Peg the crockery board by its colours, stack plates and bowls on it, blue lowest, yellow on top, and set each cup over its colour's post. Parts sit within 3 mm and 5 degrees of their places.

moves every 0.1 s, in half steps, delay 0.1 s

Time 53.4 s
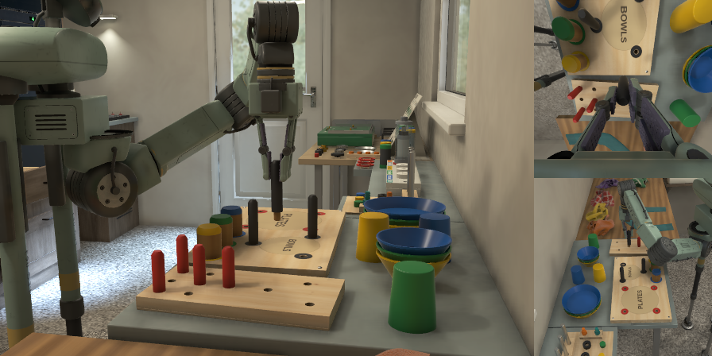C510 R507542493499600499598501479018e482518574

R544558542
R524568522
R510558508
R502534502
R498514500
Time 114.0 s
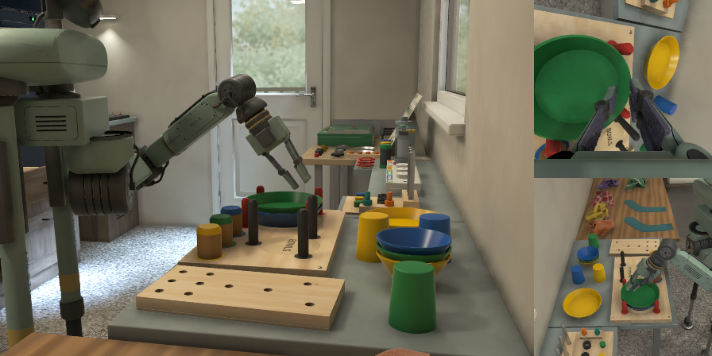C510 R522561569556582488580443483020e421558613

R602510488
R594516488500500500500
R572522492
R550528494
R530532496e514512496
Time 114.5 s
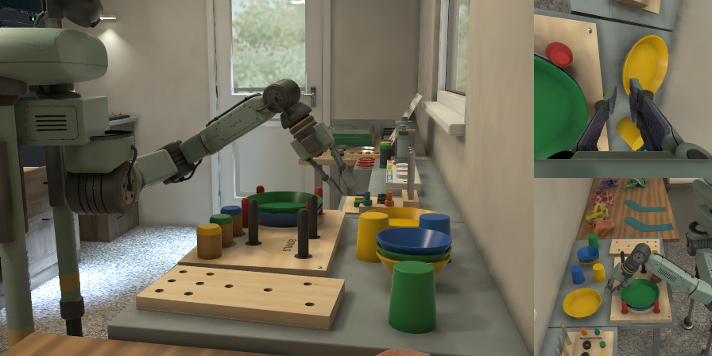C510 R544565566555582487580443482020e439557611

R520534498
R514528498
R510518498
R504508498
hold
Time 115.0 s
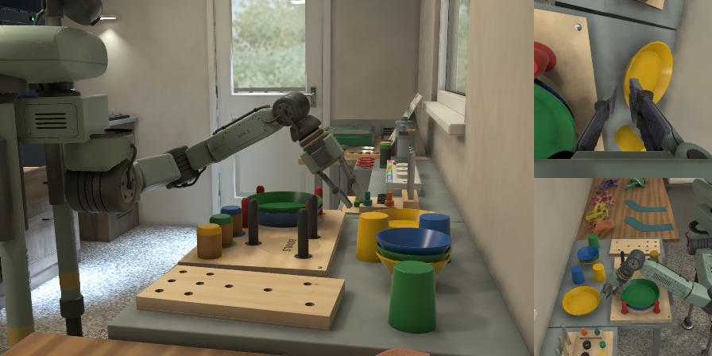C510 R547571565556582487580443483020e440559610

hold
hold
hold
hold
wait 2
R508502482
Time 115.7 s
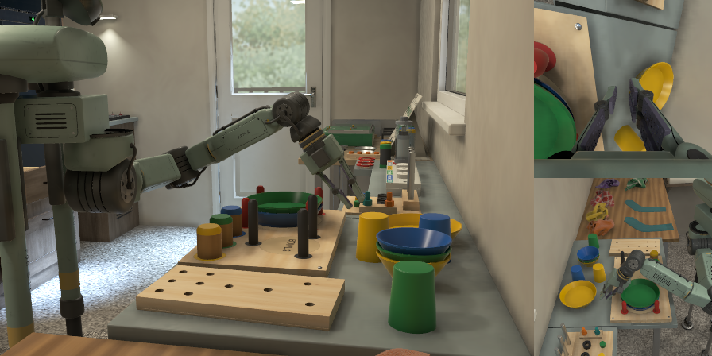C510 R547571565556582488580443483020e440560610

R516506460
R522510440
R524512432e548488484
R522510446e536486488
R516510466e526496490
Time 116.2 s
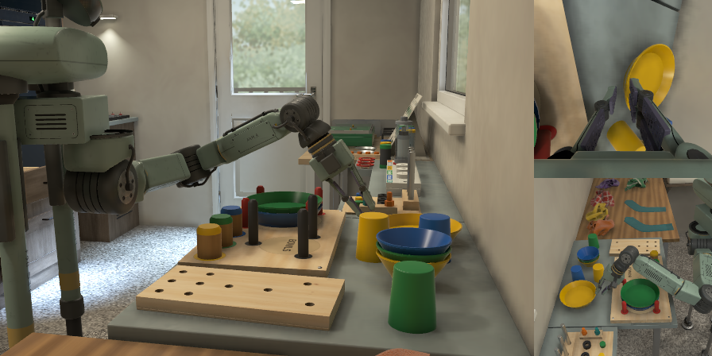C510 R552573552556582488580443482020e450557607

R512510482
R510512492
R512516496
R514520496
R512520498
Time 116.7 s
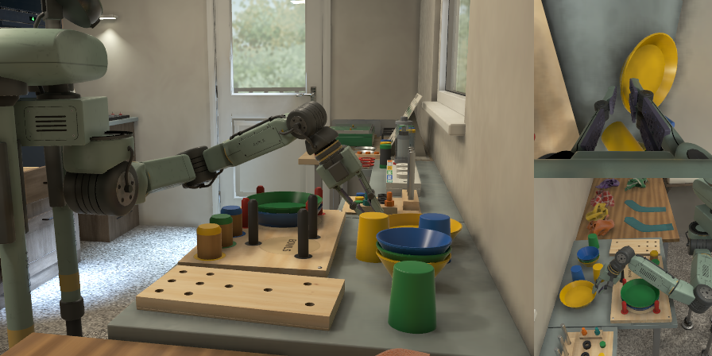C510 R556577549556582488580443483020e453559606

R510514498
hold
R502502500
hold
R500500500500500500480
hold
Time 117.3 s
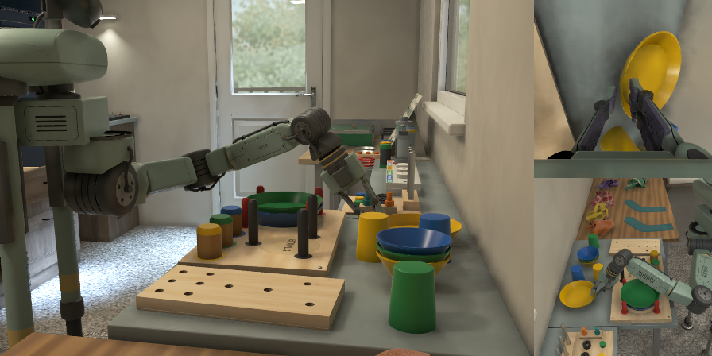C510 R557579549556582488580443483020e454560606

hold
hold
hold
R500500500
hold
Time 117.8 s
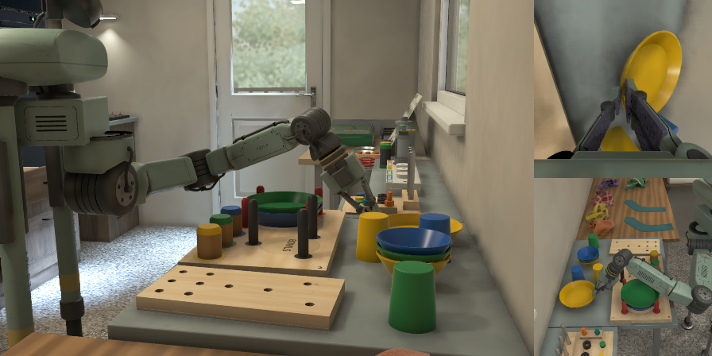C510 R557579548556582488580443483006e454560606

hold
R500476500
R498448500
R494420502
R486406506e502442498
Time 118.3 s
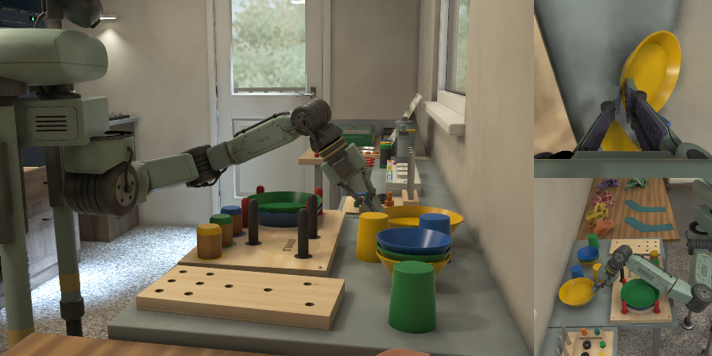C510 R557570549556582488580443483006e455555605

R464410512e482448506
R440422520e458464516
R418454528e436490524
R406476534e422510528
R400492536e410520528
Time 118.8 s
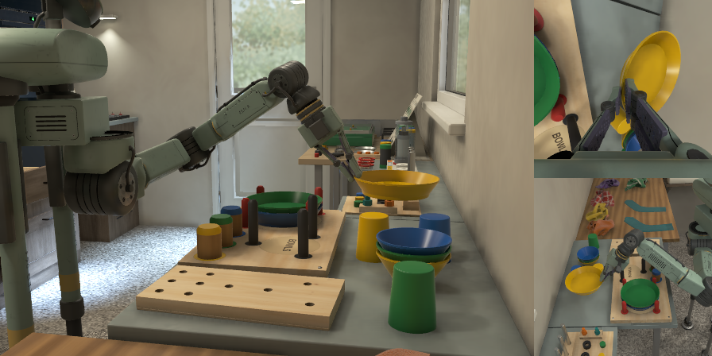C510 R540553554556582488580443482006e443548609

R398500536500500500500e412528522
R398502536e408534518
R400502536e410532512
R400502536e408534506
R398500536e408534500
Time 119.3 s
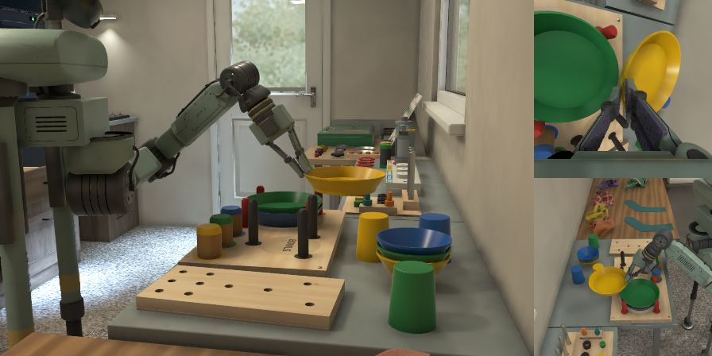C510 R513553564556582488580442482006e419556614

R398502536e406538494
R398502536
R412506532
R428512526
R452526518
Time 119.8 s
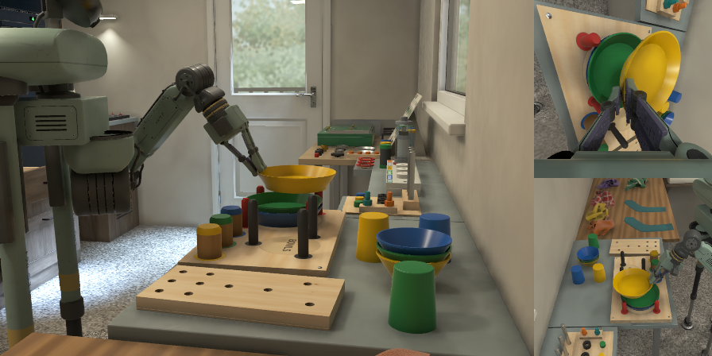C510 R489554572556582488580442482006e398567611

R472538510e464542484
R488538504
R496526502
R500512500
hold
